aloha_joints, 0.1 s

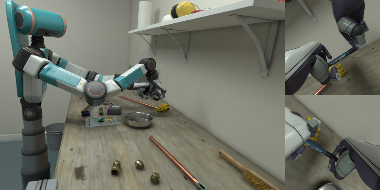R joints 66 22 -32 72 35 -94 20, 680 -204 98, -17 0 -99, 99 0 -17, 0, tips 18 37 103, 19 60 104, 7 33 70, -8 28 64, -17 31 57. L joints 67 6 -72 82 -6 -70 81, 684 -114 98, 58 -13 -81, -81 -6 -58, 12, tips 17 -26 104, 18 -69 105, 6 -36 87, -9 -31 78, -18 -32 71. Torso joints 400. Camera 274 -1225 389, 30 93 -23, 96 -29 7
[1.169, 0.106, -1.257, 1.433, -0.107, -1.224, 1.413, 0.13, 0.017, -0.026, 0.104, 0.018, -0.069, 0.105, 0.006, -0.036, 0.087, -0.009, -0.031, 0.078, -0.018, -0.032, 0.071, 1.147, 0.391, -0.554, 1.250, 0.608, -1.640, 0.354, 0.00, 0.018, 0.037, 0.103, 0.019, 0.060, 0.104, 0.007, 0.033, 0.070, -0.008, 0.028, 0.064, -0.017, 0.031, 0.057, 0.400]

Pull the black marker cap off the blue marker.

[1.168, 0.105, -1.257, 1.430, -0.109, -1.218, 1.414, 0.12, 0.017, -0.025, 0.104, 0.018, -0.069, 0.105, 0.006, -0.037, 0.088, -0.009, -0.031, 0.077, -0.018, -0.033, 0.071, 1.147, 0.392, -0.554, 1.249, 0.608, -1.639, 0.354, 0.00, 0.022, 0.061, 0.084, 0.026, 0.034, 0.079, 0.007, 0.033, 0.070, -0.008, 0.028, 0.063, -0.016, 0.031, 0.057, 0.400]
